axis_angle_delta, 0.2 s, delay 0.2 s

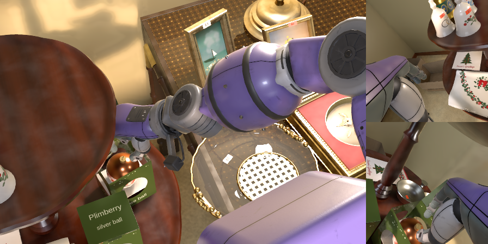R 644 -397 133, 22 1 -98, 97 6 22, 13, tips 15 27 125, 15 67 125, 7 43 74, -10 40 66. L 582 -14 329, 0 0 -100, -100 0 0, 96, tips 15 12 123, 21 -106 124, 4 -106 125, -13 -107 122. Camera 249 84 1048, 29 -51 -81, -90 -43 -5

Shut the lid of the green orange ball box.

right position: -0.4 -3.8 4.1; rotation: 0.96 0.00 -0.28 13.2; gripper: 2.4; thumb: 0.0 -0.7 0.0; index: -0.1 0.7 0.0; middle: 0.0 0.0 0.0; ring: 0.0 0.0 -0.1
left position: 0.0 0.0 0.0; rotation: -0.38 -0.79 -0.49 0.1
